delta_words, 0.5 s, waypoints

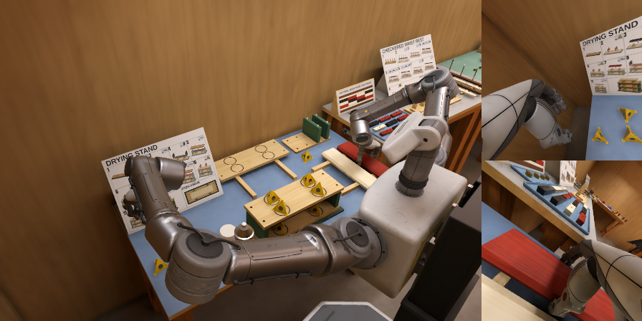R 578 1054 1334, 0 100 0, 84 0 54, 78, tips 11 4 134, 26 98 135, 7 98 135, -11 43 67. L -287 802 751, 0 100 0, 96 0 -30, 39, tips 14 -23 134, 26 -78 135, 7 -79 135, -10 -43 71. Base. Camera 1085, 0 62 78, 100 1 0

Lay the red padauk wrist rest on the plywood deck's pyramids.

R right 1 up 37 tipaway 0 close 15t503539495i498479499m499482498r500502494 L down 1 near 1 tipaway 0 close 1t500500500m500500500r500500499 B500500500
